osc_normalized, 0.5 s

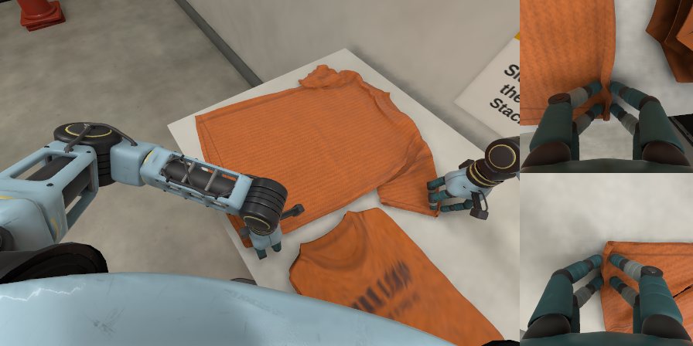R 454 -401 817, 0 0 -100, 4 100 0, 9, tips 18 -12 131, 19 13 131, -19 12 131, -19 -12 131. L 263 36 817, 0 0 -100, -83 -56 0, 9, tips 18 12 131, 19 -14 131, -19 -13 131, -19 12 131. Base. Head 12 60. Camera 118 12 1399, 48 10 -87, 20 -98 0

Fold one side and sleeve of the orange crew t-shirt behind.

[0.000, -0.006, -0.012, 0.000, 0.000, 0.000, 1.00, 0.000, 0.051, -0.001, 0.000, -0.030, -0.002, 0.000, -0.027, -0.001, 0.000, 0.046, 0.000, -0.010, -0.002, -0.013, -0.001, -0.004, -0.001, 1.00, 0.000, -0.054, -0.003, 0.000, 0.008, 0.000, 0.000, 0.017, -0.001, 0.000, -0.047, -0.004, 0.000, 0.000, 0.000, 0.000, 0.000]
